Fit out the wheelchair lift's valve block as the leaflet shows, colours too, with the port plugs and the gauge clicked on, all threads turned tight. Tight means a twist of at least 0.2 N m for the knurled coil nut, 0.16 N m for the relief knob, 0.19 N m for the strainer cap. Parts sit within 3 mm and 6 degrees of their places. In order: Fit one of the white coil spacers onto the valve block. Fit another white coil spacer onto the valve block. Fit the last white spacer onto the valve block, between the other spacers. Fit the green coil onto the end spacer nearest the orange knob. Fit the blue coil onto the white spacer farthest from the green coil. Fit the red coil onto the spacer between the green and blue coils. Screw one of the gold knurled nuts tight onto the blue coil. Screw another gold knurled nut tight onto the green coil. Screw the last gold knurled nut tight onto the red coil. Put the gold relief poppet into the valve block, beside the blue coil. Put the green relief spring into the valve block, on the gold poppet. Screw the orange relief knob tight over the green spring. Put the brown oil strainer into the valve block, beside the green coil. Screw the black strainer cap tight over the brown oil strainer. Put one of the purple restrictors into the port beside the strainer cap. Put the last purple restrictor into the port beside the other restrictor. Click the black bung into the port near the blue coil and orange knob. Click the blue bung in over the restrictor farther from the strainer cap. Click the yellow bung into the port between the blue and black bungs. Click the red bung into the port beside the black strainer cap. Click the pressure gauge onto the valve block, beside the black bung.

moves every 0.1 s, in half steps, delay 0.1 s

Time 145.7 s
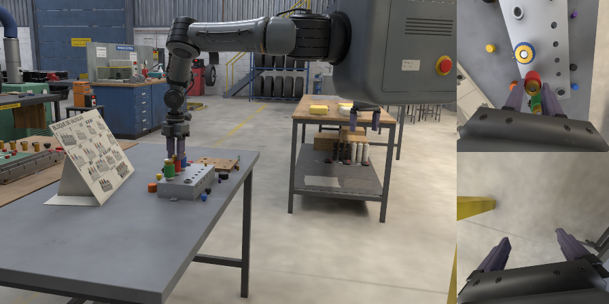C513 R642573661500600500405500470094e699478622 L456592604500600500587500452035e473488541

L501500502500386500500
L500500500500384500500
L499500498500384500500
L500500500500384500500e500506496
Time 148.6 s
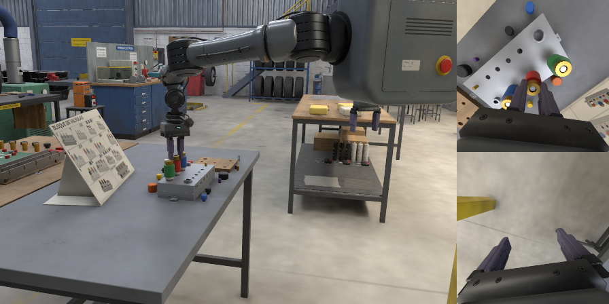C513 R642573661500600500405500470094e699478622 L456592604500600500409500458026e472502537

L500500500500614500500
L500500500500614500500e499482503
L500500500500616500500
L500500500500616500500
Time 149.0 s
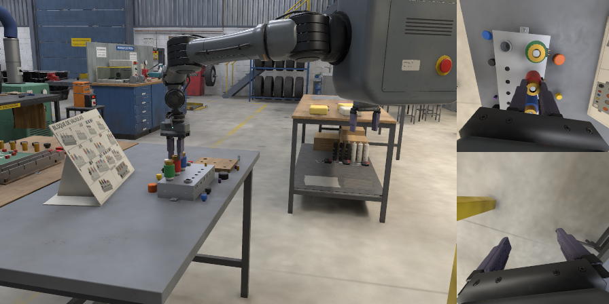C513 R642573661500600500405500470094e699478622 L456592604500600500409500541025e472499538

L499500498500616500500
L499500498500616500500
L500500500500616500500
L500500500500616500500e500482504
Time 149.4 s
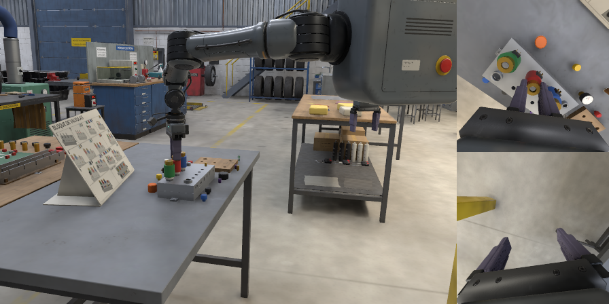C513 R642573661500600500405500470094e699478622 L456592604500600500474500597025e472497538

L500500500500614500500
L500500500500614500500
L500502500500616500500
L500502500500616500500e502480508
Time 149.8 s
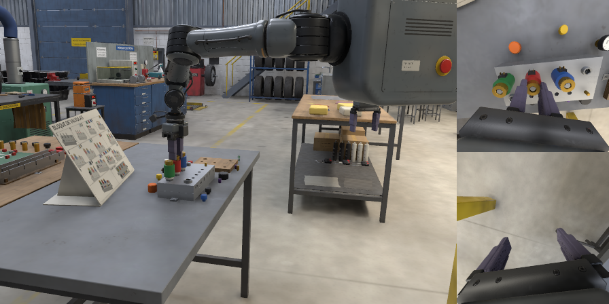C513 R642573661500600500405500470094e699478622 L456592604500600500558500582025e472493539

L500502500500616500500
L500500500500616500500
L500500500500616500500
L500500500500616500500
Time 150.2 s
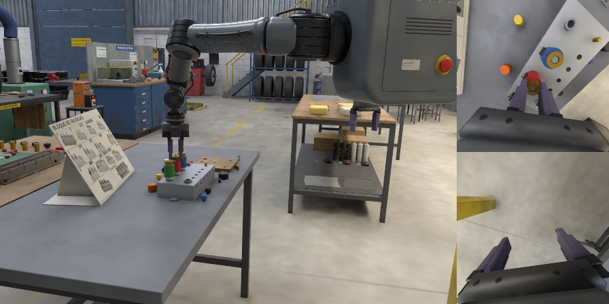C513 R642573661500600500405500470094e699478622 L456592604500600500600500507025e472489540

L500500500500616500500
L500500500500614500500e500500500
L500500500500608500500
L500500500500568500500
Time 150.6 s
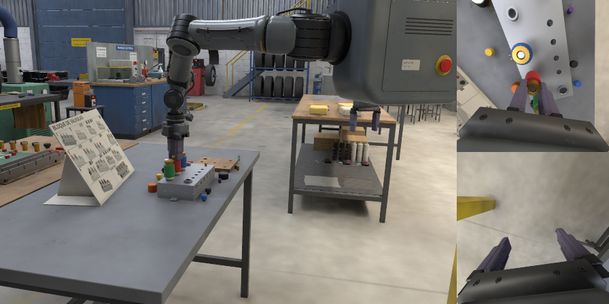C513 R642573661500600500405500470094e699478622 L456592604500600500569500428025e473487541

hold
hold
hold
L500500500500498500510
L500500500500494500500
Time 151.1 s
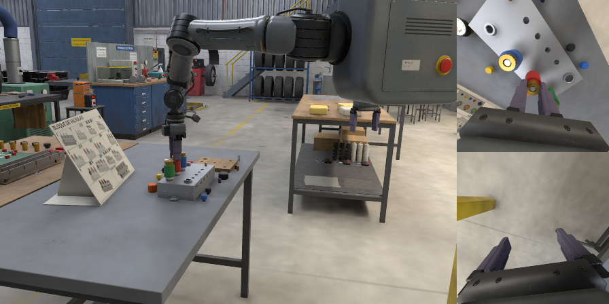C513 R642573661500600500405500470094e699478622 L456592604500600500545500411025e473487541

L500500500500486500500
L500500500500472500500
L500500500500436500500
L500500500500402500500
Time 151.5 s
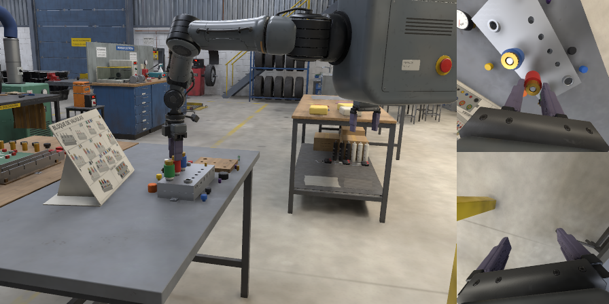C513 R642573661500600500405500470094e699478622 L456592604500600500555500417035e473487541

L500500500500386500500
L499500498500384500500
L500500500500384500500
L500500500500384500500
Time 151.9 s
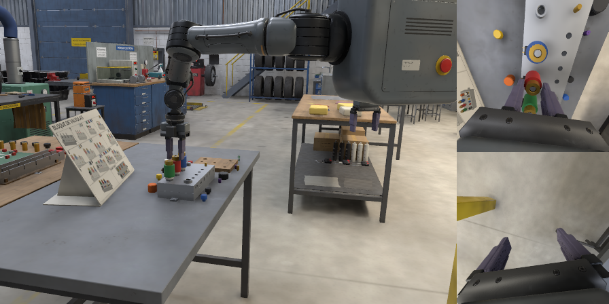C513 R642573661500600500405500470094e699478622 L455592604500600500598500482035e472491540

L500500500500386500500
L500500500500386500500
L500500500500384500500
L500502500500384500500
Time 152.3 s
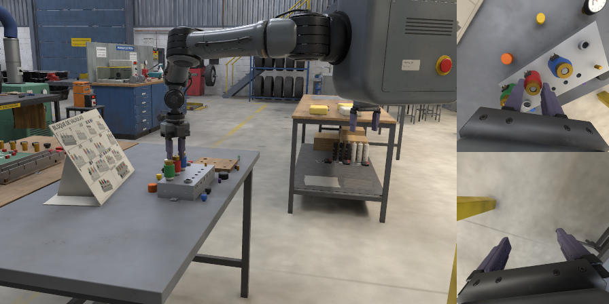C513 R642573661500600500405500470094e699478622 L456592604500600500577500564035e472495538

L500502500500384500500e500508500
L500500500500384500500
L501498502500384500500
L500500500500384500500
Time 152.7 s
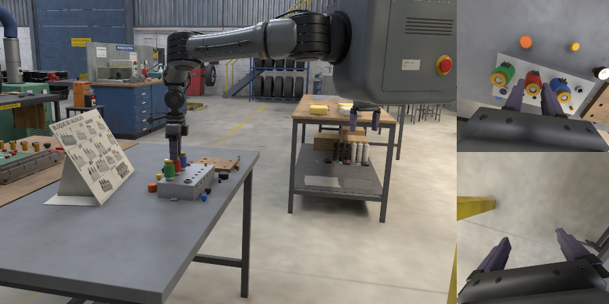C513 R642573661500600500405500470094e699478622 L455592604500600500499500600035e472498538

L500500500500384500500
L500500500500384500500
L500500500500386500500
L500500500499386498500
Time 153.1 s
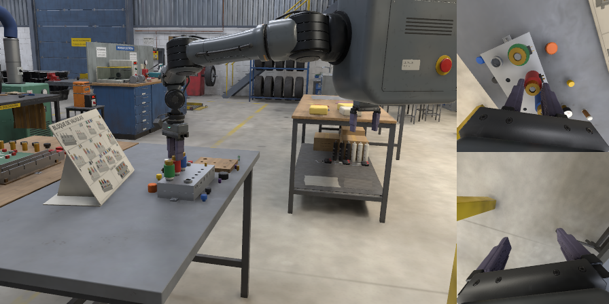C513 R642573661500600500405500470094e699478622 L455592604500600500422500562035e472501537

L500500500499384498500e501500502
L500500500500384500500
L500500500500384500500e499500503
L501502497500392500500e498494501
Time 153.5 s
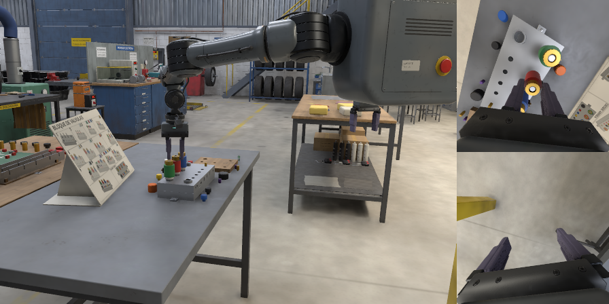C513 R642573661500600500405500470094e699478622 L455592605500600500402500480035e472503537

L501500502500434500500
L500500500500478500500
L500500500500496500500
hold
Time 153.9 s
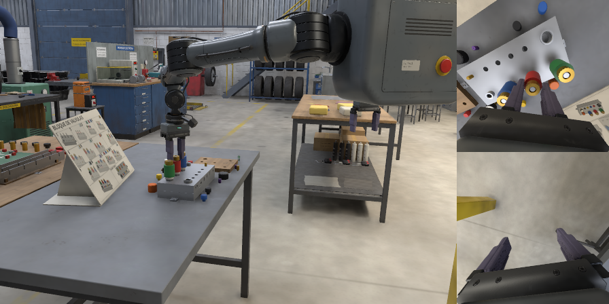C513 R642573661500600500405500470094e699478622 L456592604500600500425500434035e472502537

L500500500500500500481
L500500500500502500500
L500500500500506500500
L500500500500516500500
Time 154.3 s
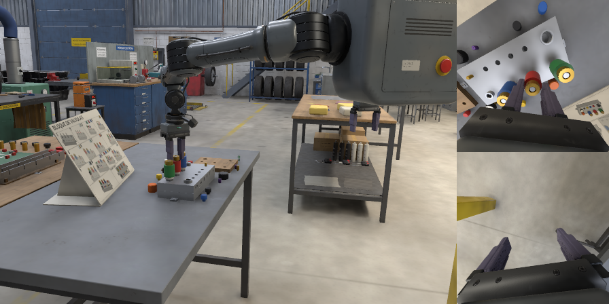C513 R642573661500600500405500470094e699478622 L455592604500600500425500434035e472502537

L500500500500530500500
L500500500500562500500
L500500500500596500500
L500500500500612500500e499482503
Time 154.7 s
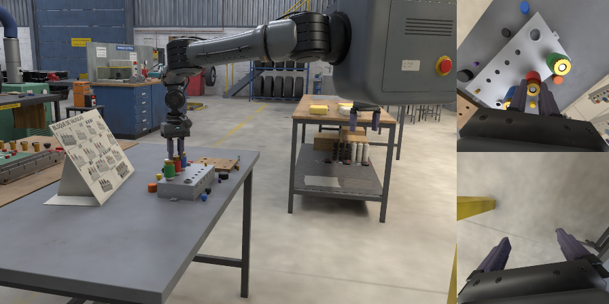C513 R642573661500600500405500470094e699478622 L456592604500600500406500466026e472502537

L500500500500616500500
L500500500500616500500
L500500500500616500500
L500500500500616500500
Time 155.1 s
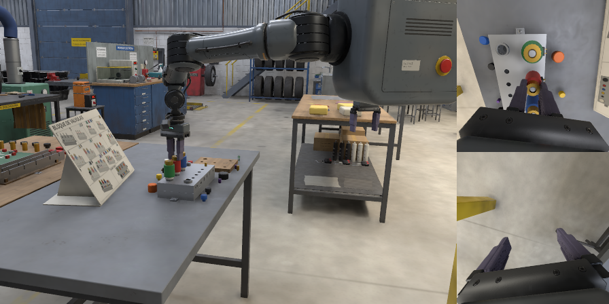C513 R642573661500600500405500470094e699478622 L456592604500600500413500550026e472498538

L500500500500616500500e500484504
L500500500500616500500
L500500500500614500500
L500500500500614500500
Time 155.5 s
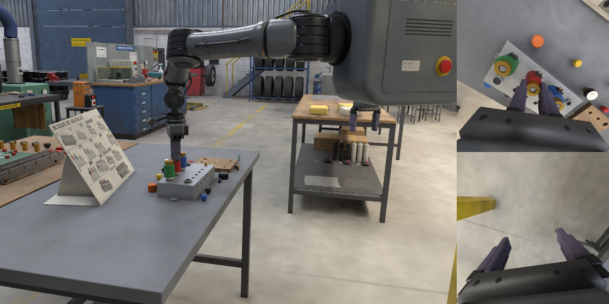C513 R642573661500600500405500470094e699478622 L456592604500600500484500599026e472495539

L500500500500616500500e502478505
L500500500500616500500
L500500500500614500500
L500500500500616500500
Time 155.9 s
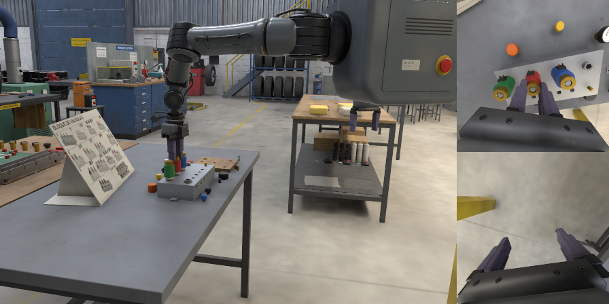C513 R642573661500600500405500470094e699478622 L456592604500600500566500575026e472492540

L500500500500616500500
L500500500500616500500
L500500500500616500500
L500500500500616500500e498498501
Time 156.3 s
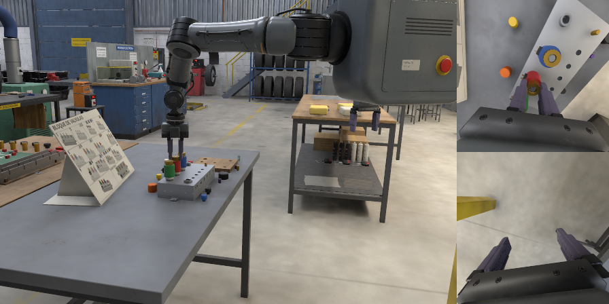C513 R642573661500600500405500470094e699478622 L456593604500600500600500497026e473489541

L500500500500616500500
L499500498500616500500
L500498500500608500500
L500500500500486500500
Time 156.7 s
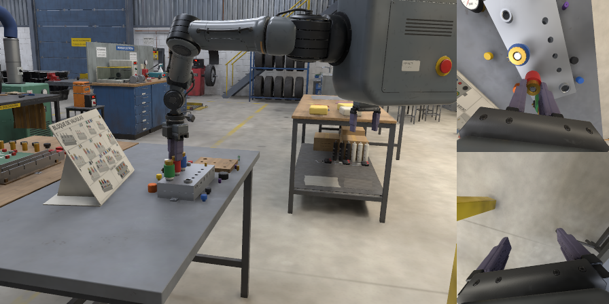C513 R642573661500600500405500470094e699478622 L455593604500600500563500422027e473487541

hold
hold
hold
hold
L500500500500532500500e497504499
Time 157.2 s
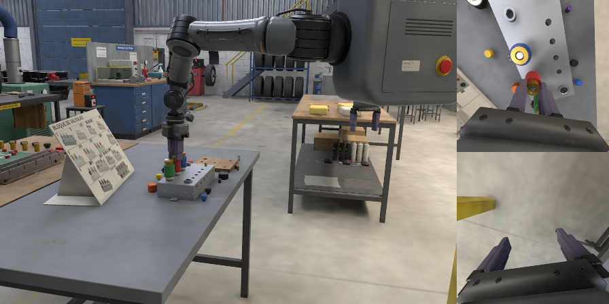C513 R642573661500600500405500470094e699478622 L456593604500600500575500433026e473488541

L500500500500564500500
L500500500500566500500
L500500500500556500500
L500500500500550500500
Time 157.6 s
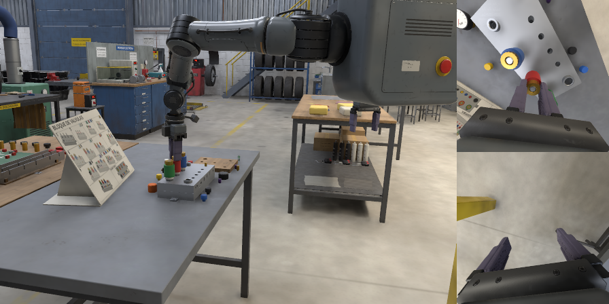C513 R642573661500600500405500470094e699478622 L455593604500600500547500412026e473487541

L503500501500544500500
L502500499500528500500
hold
hold
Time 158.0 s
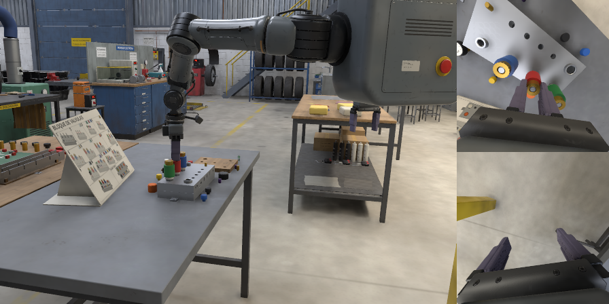C513 R642573661500600500405500470094e699478622 L456593604500600500519500402026e473486542

L500500500500500500510
L500500500500500500509
hold
hold
hold
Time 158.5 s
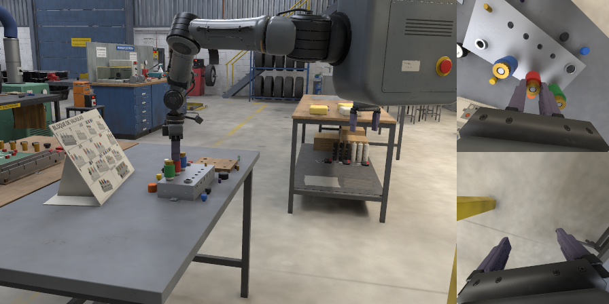C513 R642573661500600500405500470094e699478622 L456593604500600500519500402034e473486542

hold
L500496500
L500482500
L500466500
L500456500
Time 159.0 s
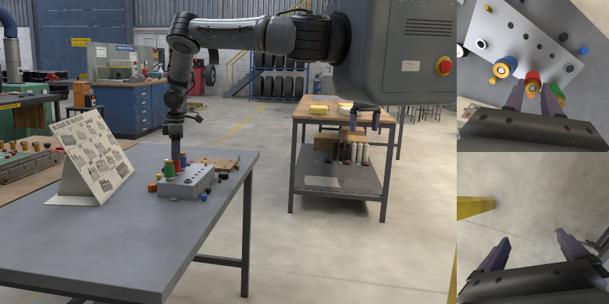C513 R642573661500600500405500470094e699478622 L456591604500600500519500402035e473485541

L500456500
L500472500
L500490500
hold
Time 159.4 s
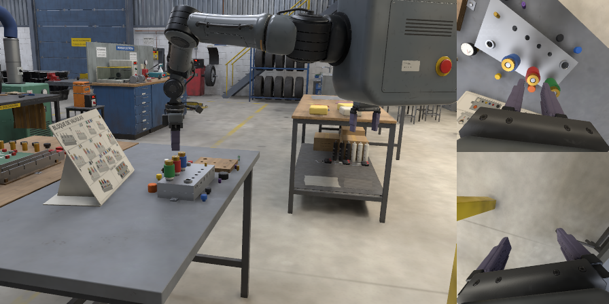C513 R642573661500600500405500470094e699478622 L455583604500600501519501402035e472481539

hold
B501500499
B507497492
B519492478
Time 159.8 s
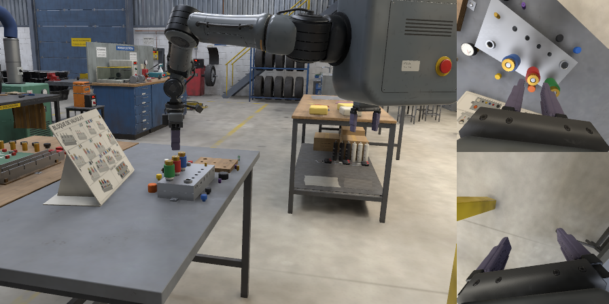C513 R642573661500600500405500470094e699478622 L456582604500600500519500402035e472481539

B533486462
B543480450
B549476442
B553476439
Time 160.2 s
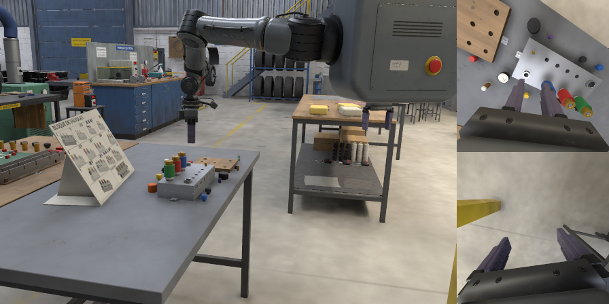C513 R663573673500600500402500483094e711478626 L470582640500600501506501400035e477481567

B552477440
B547480445
B539484455
B527489468
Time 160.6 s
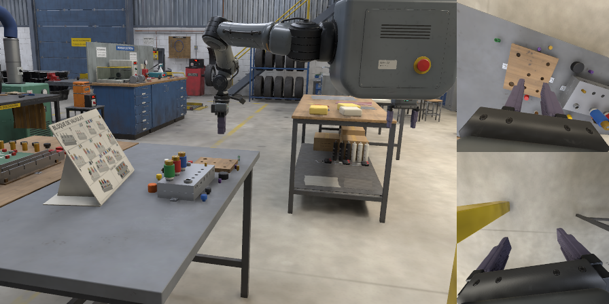C513 R694573686500600500400500500094e734478631 L499582688500600500488500401035e493481616

B514494484
hold
hold
hold
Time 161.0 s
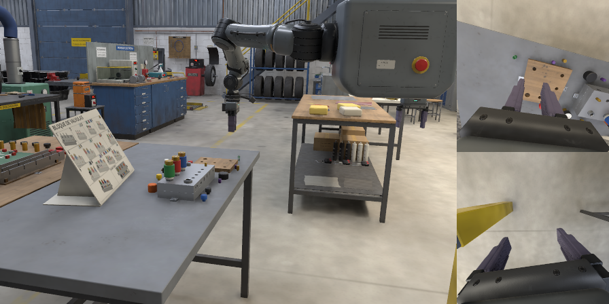C513 R701573687500600500400500505094e742478632 L506583698500600500484500401035e500481631

hold
hold
hold
L499500498500496500491
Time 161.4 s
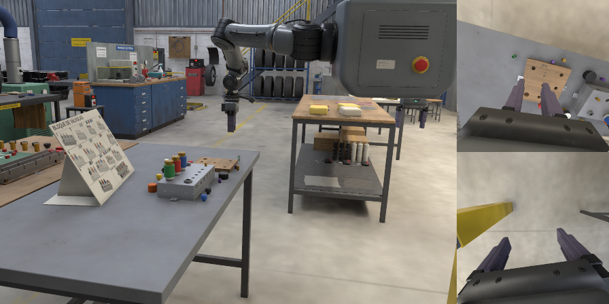C513 R701573687500600500400500504094e741478631 L506582698500600500484500401035e500481631

L503506492500480500500
L507512481500460500500
L510516473500436500500
L510516469500418500500
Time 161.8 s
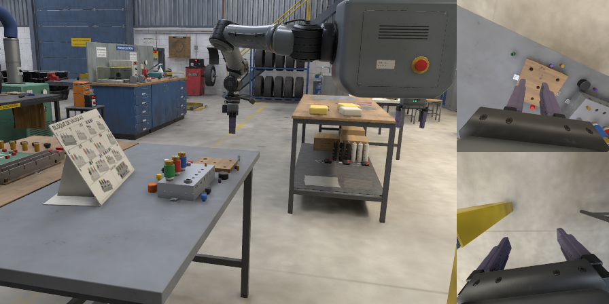C513 R701573687500600500400500504094e741478631 L507584695500600500507500400026e498482629

L511518466500412500500
L512520468500410500500
L512520468500408500500
L512520468500408500500
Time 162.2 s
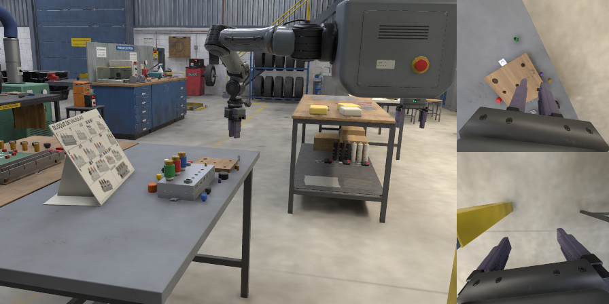C513 R701573687500600500400500504094e741478631 L510588688499600500567500426026e494487624

L511520466500410500500e486510480
L511520466500410500500
L513522470500408500500
L513524470500408500500
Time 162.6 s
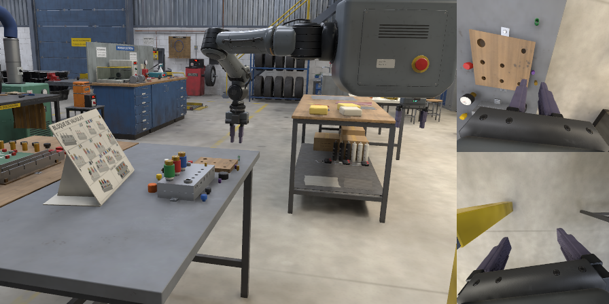C513 R701573687500600500400500504094e741478632 L512593681499600500599501486026e491490620

L511524471500410500500
L510526473502408499500
L511530475502408499500
L508532479500410500500e498512495
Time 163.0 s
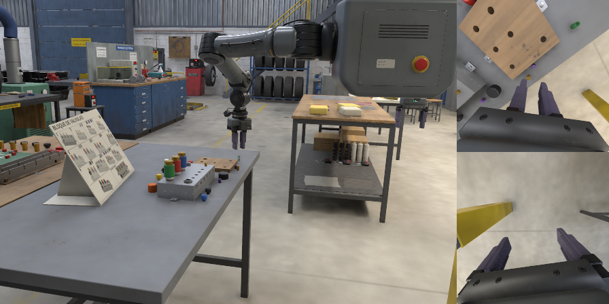C513 R701573687500600500400500504094e741478632 L514598675500600500584500554026e489494616

L507534481500410500500e500508500
L505534487500414500500e502516499
L503532492500434500500e502518499
L501530497500458500500e503514503
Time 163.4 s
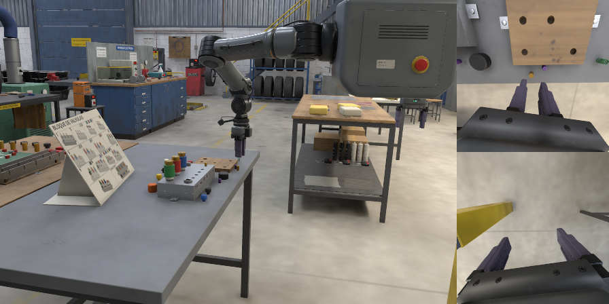C513 R701573687500600500400500504094e741478631 L516606671500600500535500594026e488497615

L500528500500480500500e505512506
L500526500
L500516500
L499506498
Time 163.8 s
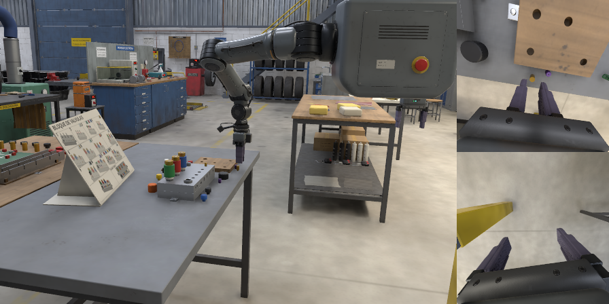C513 R701573687500600500400500504094e741478631 L516612671500600500522500598026e490500616

hold
L500502500
hold
L500500500
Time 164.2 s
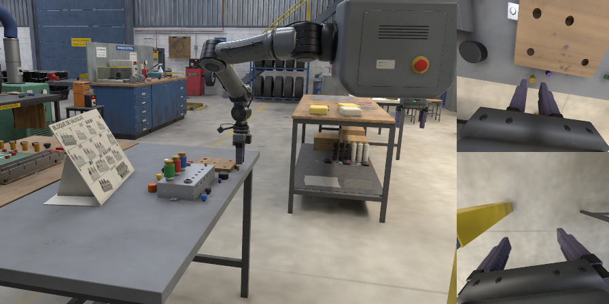C513 R701573687500600500400500504094e741478631 L516612671500600500522500598026e490500616

hold
hold
L499514498
L498528496
L499526498
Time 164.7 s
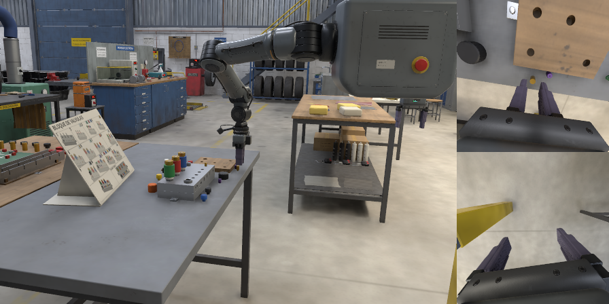C513 R701573687500600500400500504094e741478631 L516614670500600500522500598026e490501617

L500516500
L500508500
hold
hold
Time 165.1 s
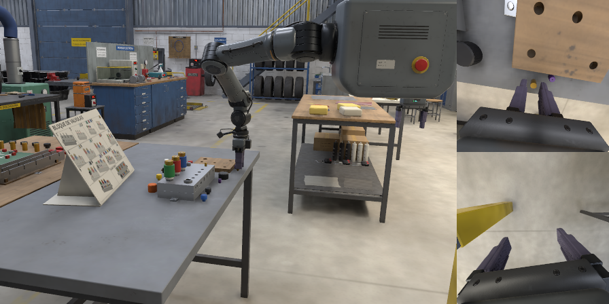C513 R701573687500600500400500504094e741478631 L516618670500600500522500598026e491502618

hold
hold
L500500500500500500482
hold
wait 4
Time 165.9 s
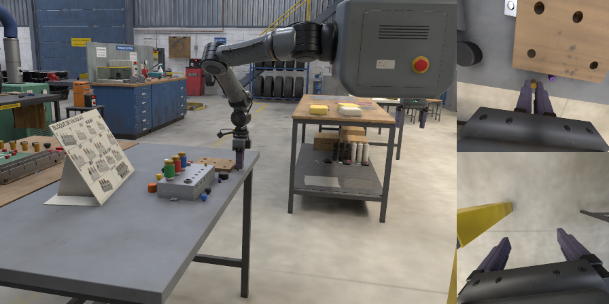C513 R701573687500600500400500504094e741478631 L516618670500600500522500598011e491503617

L498488501
L495464498500500500497
L479442488500500500497
L454432471500500500497
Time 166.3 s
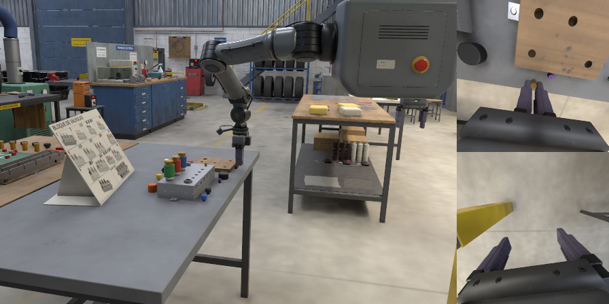C513 R701573687500600500400500504094e741478631 L515612670500600500522500598011e490501616

L431436455500500500504
L415448444
L409460440
L408466439
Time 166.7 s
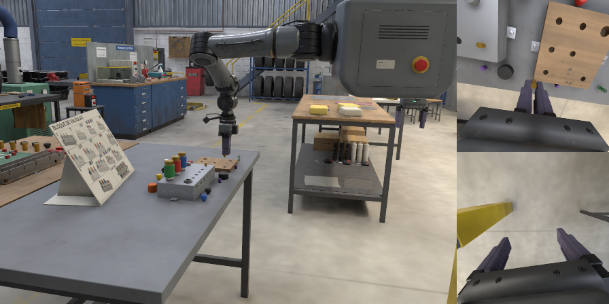C513 R701573687500600500400500504094e741478631 L498599660500600500522500598011e482495600

L406472438
L403476437
L407482441
L413490445
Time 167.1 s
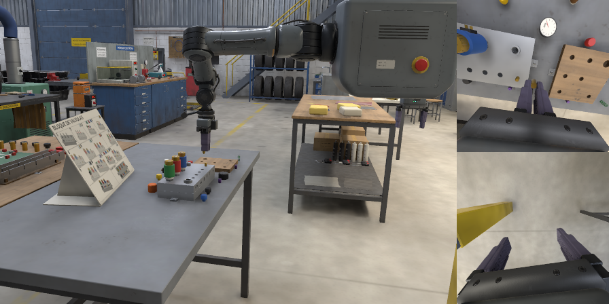C513 R701573687500600500400500504094e741478631 L477593646500600500522500598011e478491582

L434504456
L460518474
L482528490
L495528498
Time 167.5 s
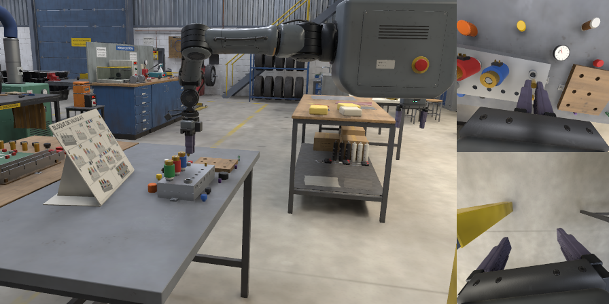C513 R701573687500600500400500504094e741478631 L465595638500600500522500598011e477490575

L500522500
hold
hold
L500500500
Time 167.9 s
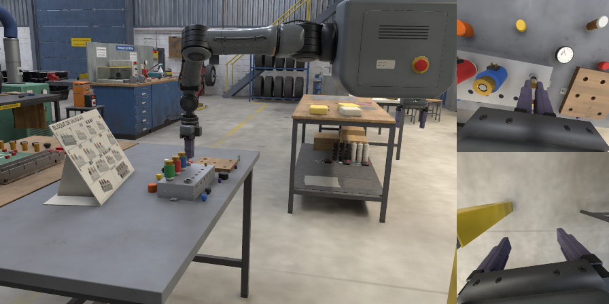C513 R701573687500600500400500504094e741478631 L465599638500600500522500598011e477491577

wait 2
L500506500
L502512499
L502514499
L500514500
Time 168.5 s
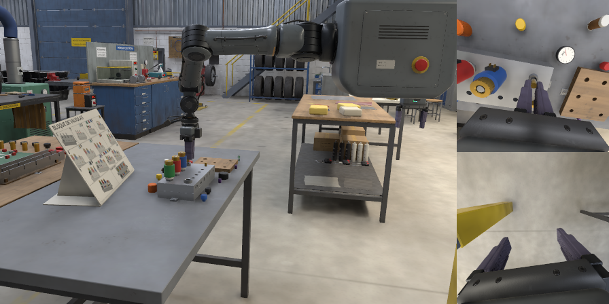C513 R701573687500600500400500504094e741478631 L465601638500600500522500598011e477491577

L501516502
L501518502
L500512500
hold
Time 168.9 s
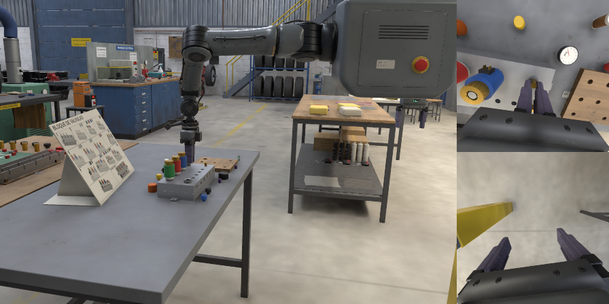C513 R701573687500600500400500504094e741478631 L465604638500600500522500598011e477491579

hold
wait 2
L500500500499500498515
hold
L500500500
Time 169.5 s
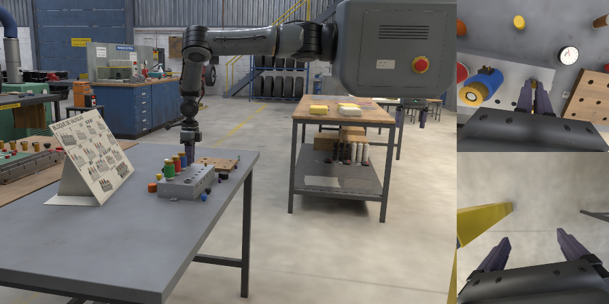C513 R701573687500600500400500504094e741478631 L465604638500600500522500598011e477492580

hold
hold
hold
L502492505501500502500
